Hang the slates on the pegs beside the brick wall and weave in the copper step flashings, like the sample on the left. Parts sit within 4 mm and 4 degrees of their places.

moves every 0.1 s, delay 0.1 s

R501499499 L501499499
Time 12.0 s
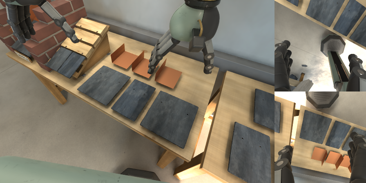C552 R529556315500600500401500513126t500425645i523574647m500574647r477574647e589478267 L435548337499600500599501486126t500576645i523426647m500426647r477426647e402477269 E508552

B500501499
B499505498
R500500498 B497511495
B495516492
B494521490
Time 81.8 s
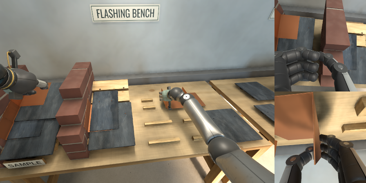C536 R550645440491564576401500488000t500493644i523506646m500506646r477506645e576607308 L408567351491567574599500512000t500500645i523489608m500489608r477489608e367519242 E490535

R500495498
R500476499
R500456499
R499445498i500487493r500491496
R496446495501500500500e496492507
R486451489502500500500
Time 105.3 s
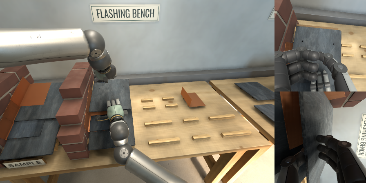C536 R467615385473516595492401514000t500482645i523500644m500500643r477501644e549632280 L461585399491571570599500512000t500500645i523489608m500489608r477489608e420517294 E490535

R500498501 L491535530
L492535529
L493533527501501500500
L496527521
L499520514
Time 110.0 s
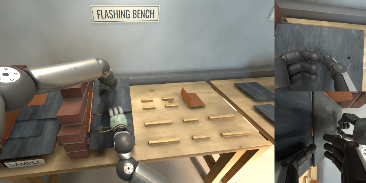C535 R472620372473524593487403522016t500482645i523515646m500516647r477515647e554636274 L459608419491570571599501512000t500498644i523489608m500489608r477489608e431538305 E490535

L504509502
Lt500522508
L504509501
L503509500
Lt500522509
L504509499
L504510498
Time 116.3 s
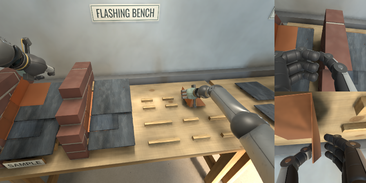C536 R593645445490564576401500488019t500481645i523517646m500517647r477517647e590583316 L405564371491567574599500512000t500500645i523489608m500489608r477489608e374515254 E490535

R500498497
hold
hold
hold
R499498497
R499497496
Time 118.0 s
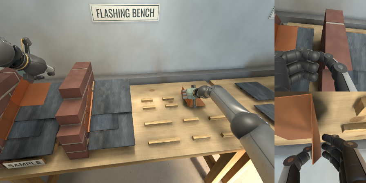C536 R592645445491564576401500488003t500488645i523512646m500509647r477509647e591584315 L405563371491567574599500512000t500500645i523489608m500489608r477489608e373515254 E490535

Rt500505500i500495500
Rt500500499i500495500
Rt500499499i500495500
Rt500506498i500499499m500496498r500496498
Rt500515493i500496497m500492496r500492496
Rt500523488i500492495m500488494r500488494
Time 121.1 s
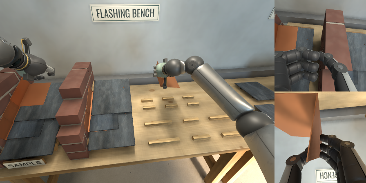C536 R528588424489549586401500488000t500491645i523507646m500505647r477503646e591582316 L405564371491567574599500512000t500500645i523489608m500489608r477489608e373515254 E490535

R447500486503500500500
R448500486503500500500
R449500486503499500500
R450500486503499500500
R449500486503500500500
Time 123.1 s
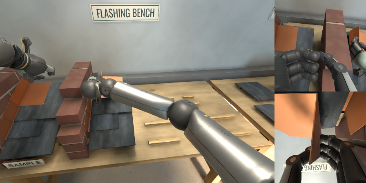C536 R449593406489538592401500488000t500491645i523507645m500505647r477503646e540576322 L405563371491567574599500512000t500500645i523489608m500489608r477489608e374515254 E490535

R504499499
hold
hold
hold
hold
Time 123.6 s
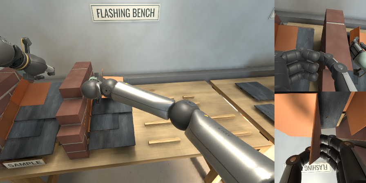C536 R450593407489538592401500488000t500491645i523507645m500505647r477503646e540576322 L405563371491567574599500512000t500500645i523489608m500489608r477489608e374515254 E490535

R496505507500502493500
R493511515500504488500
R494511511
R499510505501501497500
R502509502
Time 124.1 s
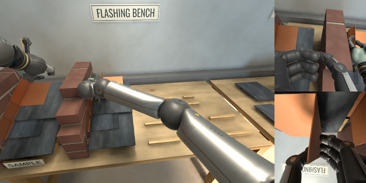C536 R447598411496538592401510492000t500491645i523507645m500505647r477503646e532574320 L405564371491567574599500512000t500500645i523489608m500489608r477489608e375515254 E490535

R503507501
R502505498
R501502495
R501500495
hold
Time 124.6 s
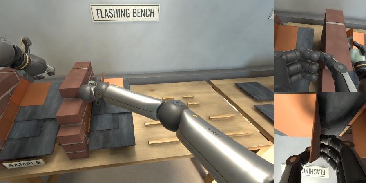C536 R447601412497538592401511492000t500491645i523506645m500505647r477503646e531575320 L405563371491567574599500512000t500500645i523489608m500489608r477489608e374515254 E490535

R502499498
hold
R502500498499500500500t500517491i500490495m500490495r500494497
Rt500506497i500496498m500496498r500498499
Rt500499500i500501500m500501500r500501500
hold
Rt500499500i500501500m500501500r500501500
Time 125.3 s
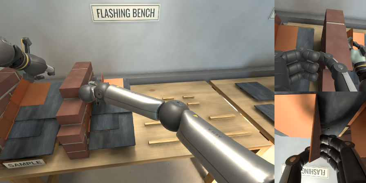C536 R447602411497539592401511492000t500489645i523508646m500507647r477505647e531575320 L405563371491567574599500512000t500500645i523489608m500489608r477489608e374515255 E490535

Rr500501500
Rt500497500i500503500m500503500r500503500
Rt500493500i500508500m500509500r500508500
Rt500490500i500511501m500511500r500512500
Rt500493500i500508501r500510500
Ri500503501m500504500
Rt500499500
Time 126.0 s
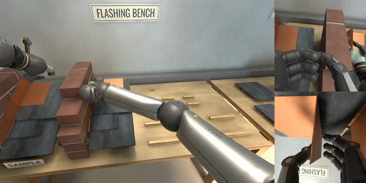C536 R447602411497539592401511492018t500481645i523518647m500517647r477516647e531575320 L405563371491567574599500512000t500500645i523489608m500489608r477489608e374515255 E490535

hold
hold
R501496498500499501500
R503486492500494505500
R506476486500488509500
R509472485499485510500e544502509
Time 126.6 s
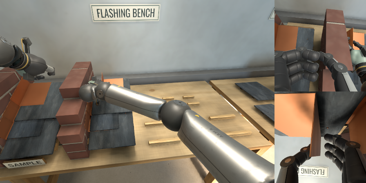C536 R448598409489538592401506486019t500481645i523518647m500517647r477517647e541576323 L405564371491567574599500512000t500500645i523489608m500489608r477489608e375515255 E490535

R510475487499485510500
R512483492499484509500
R515493498499483508500
R517498502499483507500
R517501503498483507500
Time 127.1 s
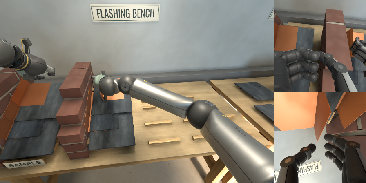C536 R453590405457536583410490458019t500481645i523518647m500517647r477518647e563579324 L405564371491567574599500512000t500500645i523489608m500489608r477489608e374515255 E490535

R516509507498483507500
R514519511499483507500
R508527515499484507500
R501532515499486506500
R489525508500491504500
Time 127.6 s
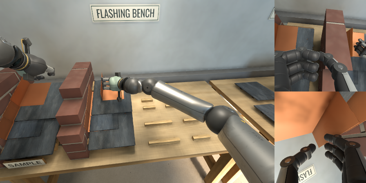C536 R458599411430531564429479433019t500481645i523518647m500517647r477518647e571584321 L405564371491567574599500512000t500500645i523489608m500489608r477489608e373515255 E490535

R478515499500496502500
R473505493
R472502491m500501500
R474501491
R478500493
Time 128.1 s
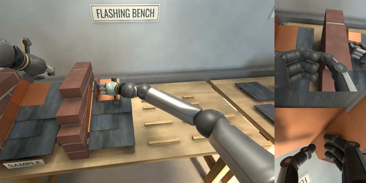C536 R446605410426529560434477429018t500481645i523517647m500517647r477517647e561586322 L405564371491567574599500512000t500500645i523489608m500489608r477489608e374515255 E490535

R483499495i500501500
R488498497
R494498498m500501500r500501500
hold
hold
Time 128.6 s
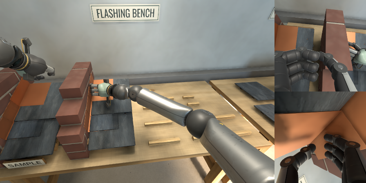C536 R439606408426529560434477429019t500481645i523517647m500517647r477517646e556586321 L405564371491567574599500512000t500500645i523489608m500489608r477489608e374515254 E490535

Rm500501500r500501500
hold
R501499499
R510492499t500497500i500503500m500505500r500504500
R527481498t500493500i500507500m500510500r500508500e525491503
R541474496t500490500i500510500m500511500r500510500
R546474491t500488500i500511500m500511500r500511500
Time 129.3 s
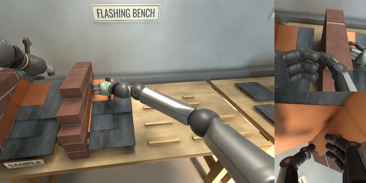C536 R446601408426529560433477429028t500477645i523522647m500523647r477522646e567583322 L405564371491567574599500512000t500500645i523489608m500489608r477489608e374515254 E490535

R546478487t500490500i500510500m500508500r500509500
R545482484t500493500
R544483482
R545482482
R545482482r500501500
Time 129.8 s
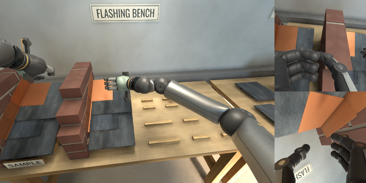C536 R470590400426530560433477429049t500466645i523533647m500533647r477532647e591581317 L405564371491567574599500512000t500500645i523489608m500489608r477489608e374515254 E490535

R545483482
R545484482e540487481
R544484482
R535486486
R517493492
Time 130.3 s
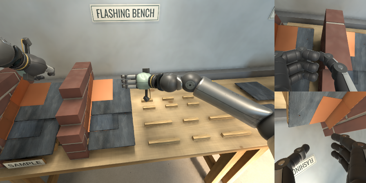C536 R494581391426529560433477429049t500466645i523533647m500533647r477533646e611575306 L405564371491567574599500512000t500500645i523489608m500489608r477489608e373515255 E490535

hold
hold
hold
hold
hold
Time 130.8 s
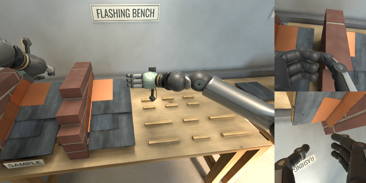C536 R496581390426530560433477429049t500466645i523533647m500533647r477533646e612575306 L405564371491567574599500512000t500500645i523489608m500489608r477489608e374515255 E490535

hold
hold
hold
hold
hold
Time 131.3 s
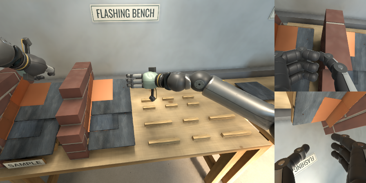C536 R496581390426530560433477429049t500466645i523533647m500533647r477533646e612575306 L405564371491567574599500512000t500500645i523489608m500489608r477489608e373515255 E490535

hold
hold
hold
hold
hold
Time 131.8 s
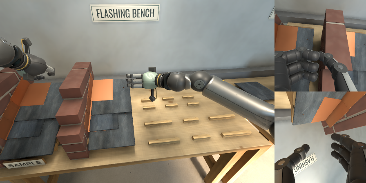C536 R496581390426530560433477429049t500466645i523533647m500533647r477533646e612575306 L405564371491567574599500512000t500500645i523489608m500489608r477489608e373515255 E490535

done
